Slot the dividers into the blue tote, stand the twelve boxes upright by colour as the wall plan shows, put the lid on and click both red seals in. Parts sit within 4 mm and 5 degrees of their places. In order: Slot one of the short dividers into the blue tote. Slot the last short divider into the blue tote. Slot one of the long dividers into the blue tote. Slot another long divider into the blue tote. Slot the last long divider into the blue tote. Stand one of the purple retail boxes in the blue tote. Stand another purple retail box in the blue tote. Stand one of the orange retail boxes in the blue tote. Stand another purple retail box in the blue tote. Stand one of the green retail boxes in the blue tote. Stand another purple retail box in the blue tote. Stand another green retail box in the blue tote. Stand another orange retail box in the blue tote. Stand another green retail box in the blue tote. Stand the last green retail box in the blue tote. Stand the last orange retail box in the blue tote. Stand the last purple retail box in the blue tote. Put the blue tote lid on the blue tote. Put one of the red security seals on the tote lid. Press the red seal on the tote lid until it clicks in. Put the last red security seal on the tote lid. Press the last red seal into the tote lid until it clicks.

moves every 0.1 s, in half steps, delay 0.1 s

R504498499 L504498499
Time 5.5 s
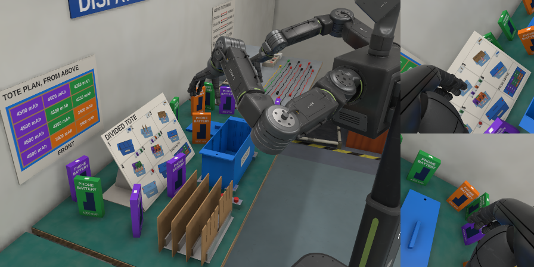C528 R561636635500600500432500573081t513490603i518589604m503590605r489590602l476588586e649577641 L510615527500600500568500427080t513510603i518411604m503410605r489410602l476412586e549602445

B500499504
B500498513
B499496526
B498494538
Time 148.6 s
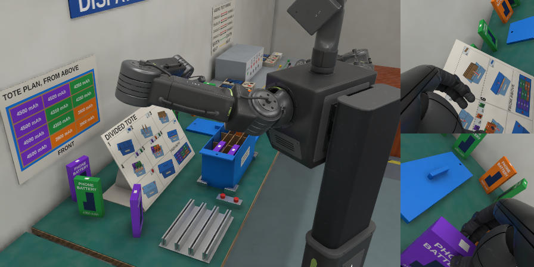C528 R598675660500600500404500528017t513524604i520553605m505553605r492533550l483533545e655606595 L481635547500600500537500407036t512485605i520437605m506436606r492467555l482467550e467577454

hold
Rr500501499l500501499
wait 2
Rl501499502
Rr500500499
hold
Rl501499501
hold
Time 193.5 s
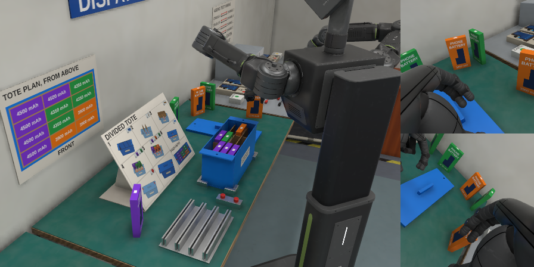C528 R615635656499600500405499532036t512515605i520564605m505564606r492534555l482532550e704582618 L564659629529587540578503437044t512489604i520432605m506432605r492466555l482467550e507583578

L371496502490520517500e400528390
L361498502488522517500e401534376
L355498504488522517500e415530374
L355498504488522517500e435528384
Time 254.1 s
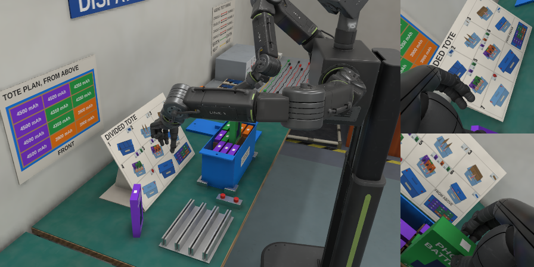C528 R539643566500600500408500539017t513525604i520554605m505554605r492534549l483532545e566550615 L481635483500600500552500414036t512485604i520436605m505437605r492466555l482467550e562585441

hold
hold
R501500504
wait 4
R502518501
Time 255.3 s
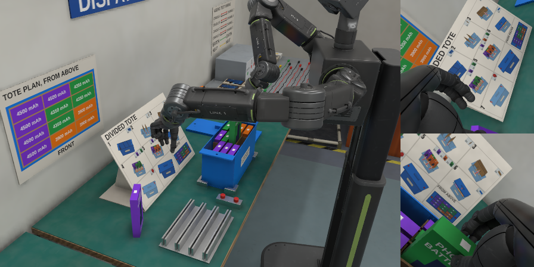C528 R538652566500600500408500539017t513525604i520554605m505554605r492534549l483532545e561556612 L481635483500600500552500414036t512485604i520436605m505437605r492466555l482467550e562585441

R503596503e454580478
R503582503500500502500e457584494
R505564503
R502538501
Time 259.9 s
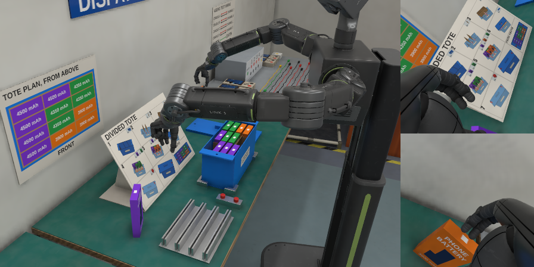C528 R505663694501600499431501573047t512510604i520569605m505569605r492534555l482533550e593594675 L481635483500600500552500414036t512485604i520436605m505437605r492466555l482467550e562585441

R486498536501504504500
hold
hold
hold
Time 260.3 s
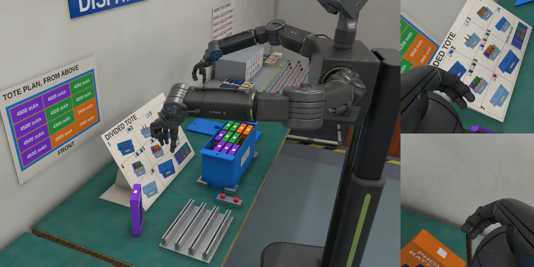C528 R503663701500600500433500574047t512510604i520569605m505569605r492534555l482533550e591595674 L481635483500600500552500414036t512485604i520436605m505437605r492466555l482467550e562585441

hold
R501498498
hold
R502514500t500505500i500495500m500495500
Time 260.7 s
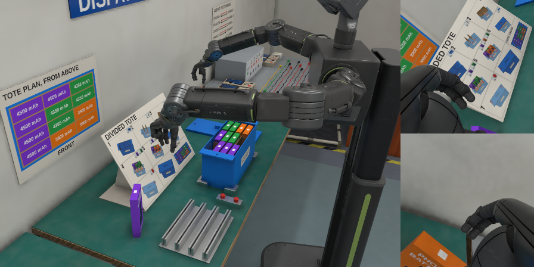C528 R503663701500600500433500574047t512510604i520569605m505569605r492534555l482533550e591595674 L481635483500600500552500414036t512485604i520436605m505437605r492466555l482467550e562585441

R501542498
R501564498t500505500i500495500m500495500
R501568498t500504500i500495500m500495500
R502554500t500504500i500496500m500495500
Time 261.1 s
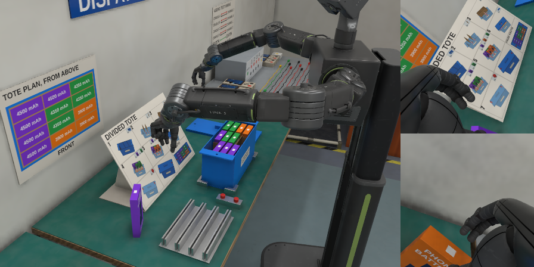C528 R503671701500600500433500574035t512515604i520563605m505563605r492534555l482533550e589599673 L481635483500600500552500414036t512485604i520436605m505437605r492466555l482467550e562585441

R502532500500498500500t500504500i500496500m500495500
Rt500504500i500496500m500495500
Rt500504500i500496500m500495500
Rt500504500i500496500m500495500
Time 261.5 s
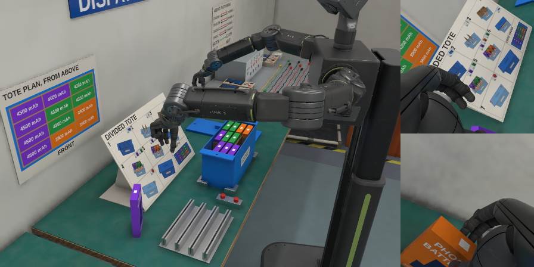C528 R503676701500600500432500574025t513520605i520558605m505557606r492534555l482533550e587601672 L481635483500600500552500414036t512485604i520436605m505437605r492466555l482467550e562585441

Rt500504500i500496500m500494500
Rt500505500i500496500m500494500
Rt500500499i500496500m500500499
Ri500496500
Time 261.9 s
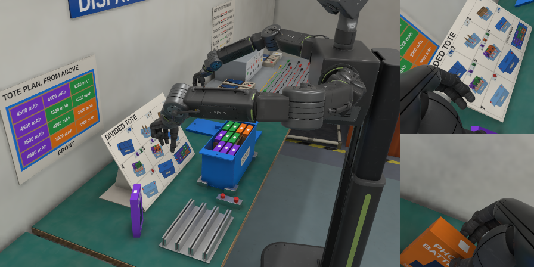C528 R503675701500600500432500574020t513521605i520554605m505553606r492534555l482533550e587601672 L481635483500600500552500414036t512485604i520436605m505437605r492466555l482467550e562585441

Rt500505499i500499500m500496499
Rt501514497i499497499m500492498r499500499l500500499
Rt502521495i499494498m500490497r500500497l500500498
Rt502522493i498491497m499489495l501500498
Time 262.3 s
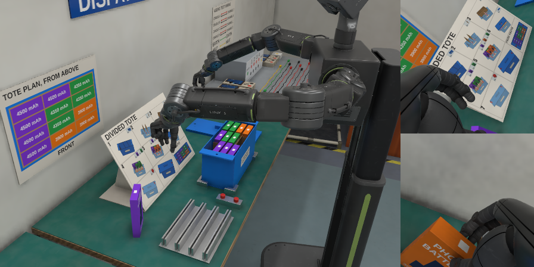C528 R503676701500600500432500574017t513523604i520553605m506553606r492533554l482533549e587601672 L481635483500600500552500414036t512485604i520436605m505437605r492466555l482467550e562585441

Rt502520494m499488495l501500498
Rr500500498l501500498
Ri499491497r500500498l500500498
R503498497r500500498l500500498
Rr500500498l500500498
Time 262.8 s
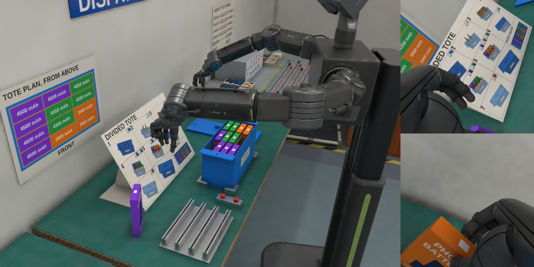C528 R503676701500600500432500574017t513523605i519553605m505552606r492533551l483533546e587601672 L481635483500600500552500414036t512485604i520436605m505437605r492466555l482467550e562585441

hold
Rt501520493r499501498l500501498
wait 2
Rl501499502
Rm499490496
hold
Rl501499501
hold
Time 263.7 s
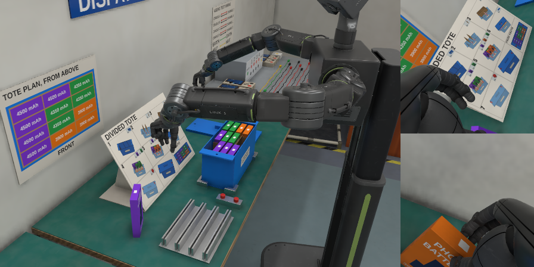C528 R503676701500600500432500574016t513523604i519553605m505552606r491534549l483532545e588601672 L481635483500600500552500414036t512485604i520436605m505437605r492466555l482467550e562585441

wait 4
R501482498
R501466498
R502442500e507474503
R503426495e512466505
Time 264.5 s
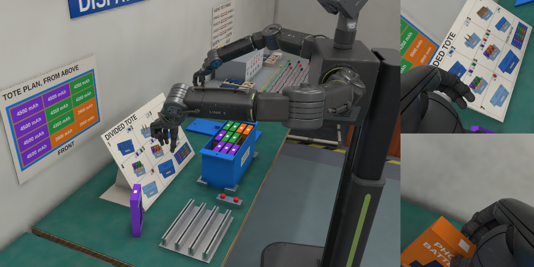C528 R502671701500600500432500574016t513523604i520553605m505552606r491534549l483532545e589599673 L481635483500600500552500414036t512485604i520436605m505437605r492466555l482467550e562585441

R508414482
R515412461500498500500
R524418428500494500500
R532426402500490498500
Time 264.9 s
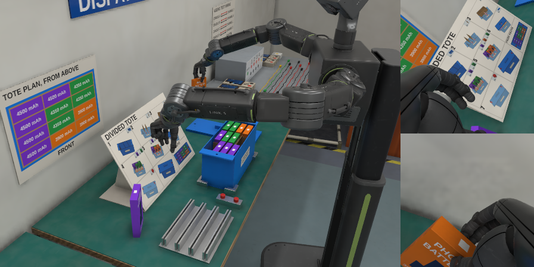C528 R504658696500600500432500573016t513523604i520553605m505552606r491534549l483532545e594593675 L481635483500600500552500414036t512485604i520436605m505437605r492466555l482467550e562585441

R538434384500488498500
R540436375500488498500e531476509
R540436373500488500500e526474506
R540436373500488500500e517472502
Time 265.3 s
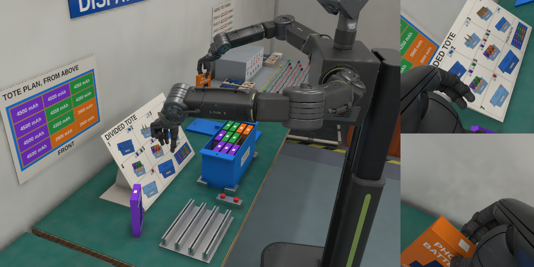C528 R510647677500600501427499569016t513524604i520553605m505552606r491534549l483532545e601589677 L481635483500600500552500414036t512485604i520436605m505437605r492466555l482467550e562585441

R540438373498488499500
R542438373498488499500
R542438375498488499500
R542438373500488498500e482458486
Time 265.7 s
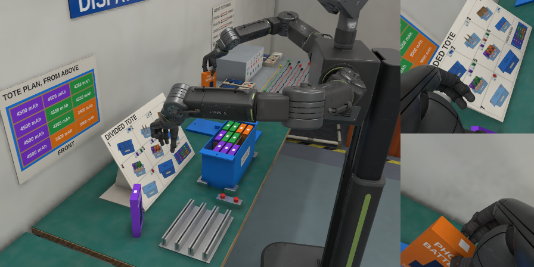C528 R516637656499600500423499564016t513524604i520553605m505552606r491534549l483532545e602585677 L481635483500600500552500414036t512485604i520436605m505437605r492466555l482467550e562585441

R541444371500488498500e474436475
R541450369500488498500e466414463
R544460366500488498500e462408453
R546472366500488498500e458404442
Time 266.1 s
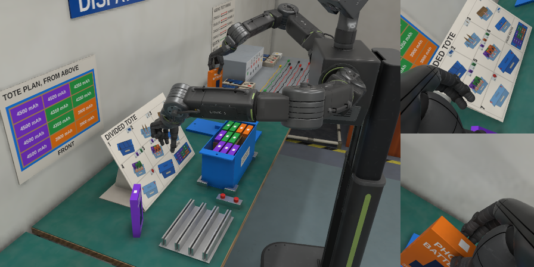C528 R522629635499600501419499558016t513524604i520553605m505552606r491534549l483532545e598574672 L481635483500600500552500414036t512485604i520436605m505437605r492466555l482467550e562585441

R546486364498488499500e450404430
R546498364498488499500e445406416
R546506364498488499500e442408401
R546510364500490498500e436422396
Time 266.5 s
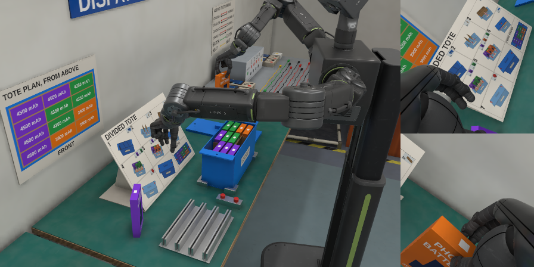C528 R529628613499600501415499553016t513524604i520553605m505552606r491534549l483532545e590558660 L481635483500600500552500414036t512485604i520436605m505437605r492466555l482467550e562585441

R546514364500490498500e437428383
R547514361498488499500e439438375
R545516362498488499500e444448367
R548516363498488499500e456450356
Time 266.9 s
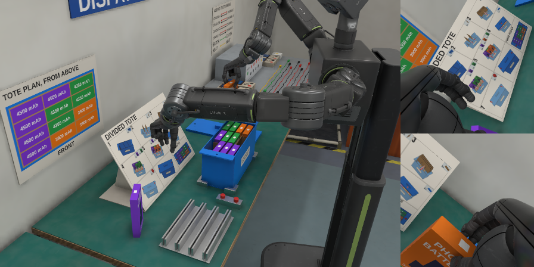C528 R536630591500600501412499548016t513524604i520553605m505552606r491534549l483532545e580547640 L481635483500600500552500414036t512485604i520436605m505437605r492466555l482467550e562585441

R546514366498488499500e464462356
R544514372498488499500e469476368
R538512390498490499500
R531510415498492499500
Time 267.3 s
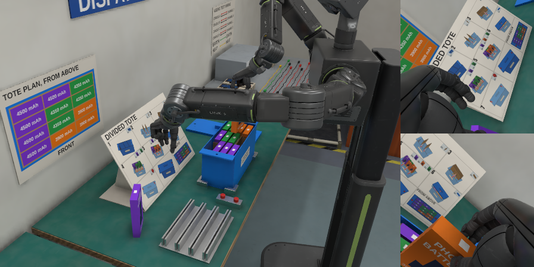C528 R543632570500600501409499542016t513524604i520553605m505552606r491534549l483532545e575542618 L481635483500600500552500414036t512485604i520436605m505437605r492466555l482467550e562585441

R520506446
L503498503
R506500492
hold
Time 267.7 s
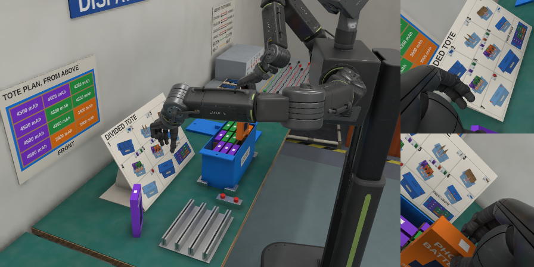C528 R545633563500600500409500540016t513524604i520553605m505552606r491534549l483532545e573542612 L481635483500600500552500414036t512485604i520436605m505437605r492466555l482467550e562585441

hold
hold
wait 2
R503500503
hold
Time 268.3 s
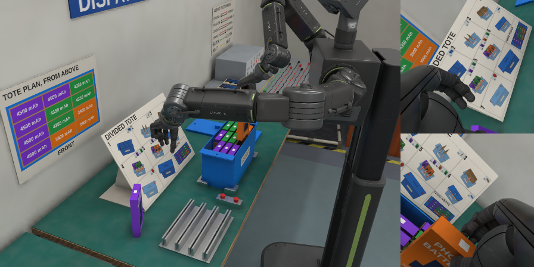C528 R545633563500600500408500540016t513524604i520553605m505552606r491534549l483532545e573542612 L481635483500600500552500414036t512485604i520436605m505437605r492466555l482467550e562585441

hold
R503498503
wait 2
R501512504500496502500
R499526506500494502500
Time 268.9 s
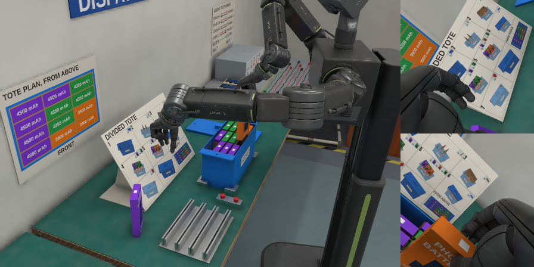C528 R545633563500600500408500540016t513524604i520553605m505552606r491534549l483532545e573542613 L481635483500600500552500414036t512485604i520436605m505437605r492466555l482467550e562585441

R499538506500494502500
R501538506500496502500
R503536503
R503532503
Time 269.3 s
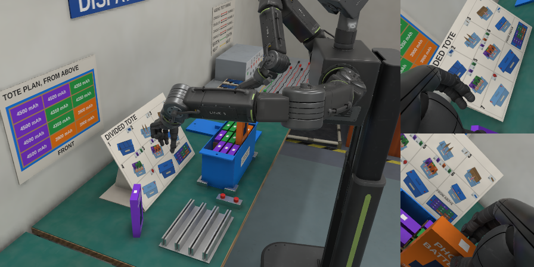C528 R544640564499600500407499537016t513524604i520553605m505552606r491534549l483532545e570545611 L481635483500600500552500414036t512485604i520436605m505437605r492466555l482467550e562585441

R502522501
hold
hold
hold
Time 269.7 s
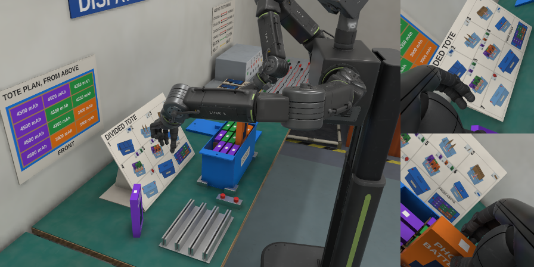C528 R544643564499600501407499537016t513524604i520553605m505552606r491534549l483532545e568547609 L481635483500600500552500414036t512485604i520436605m505437605r492466555l482467550e562585441

hold
R503518503
R503540503
R503568503e455558482
R500586502e437588492
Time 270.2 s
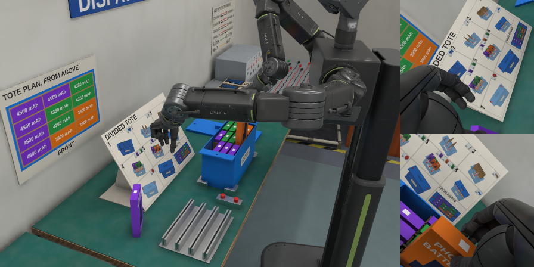C528 R544646564499600501407499537016t513524604i520553605m505552606r491534549l483532545e565551607 L481635483500600500552500414036t512485604i520436605m505437605r492466555l482467550e562585441

R500594502e432606500
R500592502e437612505
R503578503e453600509
R505560503e467576508
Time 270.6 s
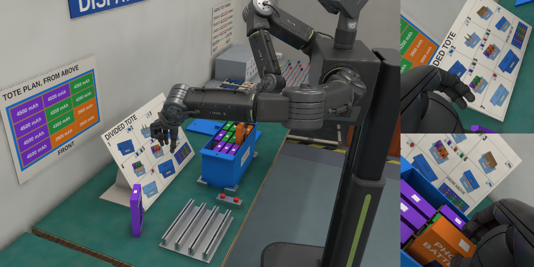C528 R544662564499600501407499537016t513524604i520553605m505552606r491534549l483532545e554568608 L481635483500600500552500414036t512485604i520436605m505437605r492466555l482467550e562585441

R505536503
hold
hold
R502500501
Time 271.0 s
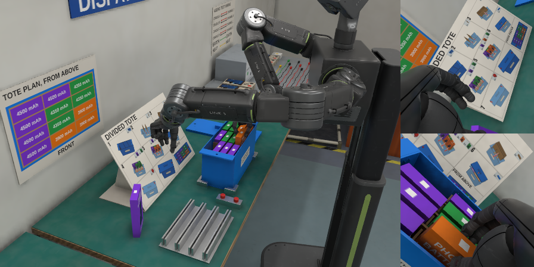C528 R544668564499600501407499537016t513524604i520553605m505552606r491534549l483532545e552573608 L481635483500600500552500414036t512485604i520436605m505437605r492466555l482467550e562585441

hold
hold
R502500501t501510497i499495499m500495498l499500500 L496504501500494500500t500505500i500494500m500494500
Rt501500500i500499500m500499500l500500501 L490512500500486500500
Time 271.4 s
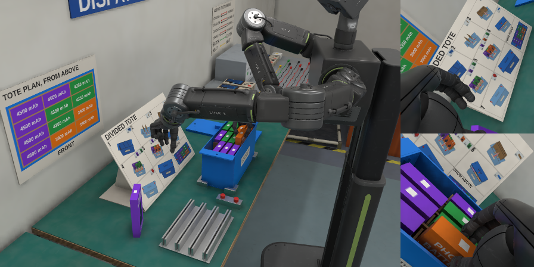C528 R544668564499600501407499537017t513523604i519553605m505552606r491534549l483532545e552573608 L481635483500600500552500415038t512486605i520435605m505435605r492466555l482467550e562585441

Rt500499500i500501500m500501500l501500500 L481522498500474500500i500496500
R502498501t500499500i500502500m500502500l501500500 L474530496500466500500
R502494501t500499500i500502500m500503500 L470536495500458500500e489512507
R502490501t500498500i500503500m500503500 L466538494500456502500
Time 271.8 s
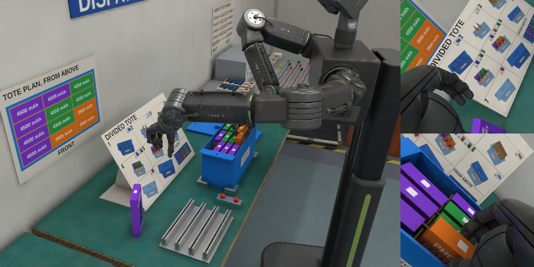C528 R544668564499600501407499537021t513521605i519555606m505555606r491534549l483532545e552573608 L476640482500600500566500425046t512490605i520431605m505431605r492466555l482467550e560586442

R502482501t500492500i500508500m500509500r500500502l500500501e508478498 L464540494500454502500
R502474501t500494500m500508499l500500503e512468497 L464540494499454502500e481514515
R502462501r500500504l500500502e516458500 L464540494499454502500
R501452504e523448503 L464540494499454502500
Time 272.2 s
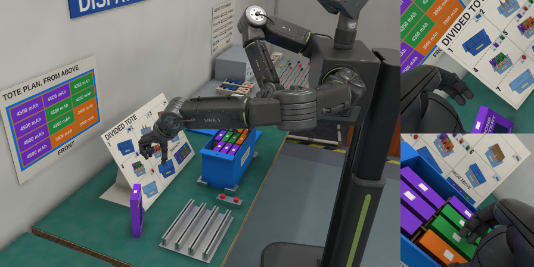C528 R544664564499600500407499537035t513515605i519563606m505563606r492534551l482532548e554569608 L470647480500600500583500444046t512490604i520431605m505431605r492466555l482467550e558588444

R498438509500498500500r500500503l500500501e531440517 L464540494500452502500e473514523
R495430522e538436538 L464540494500452502500e471520523
R483430549500494500500r500500502e544442574 L464540496500452502500e469524526
R471436579500490500500r500500502l501501501e552450605 L464540496499454502500e467518533
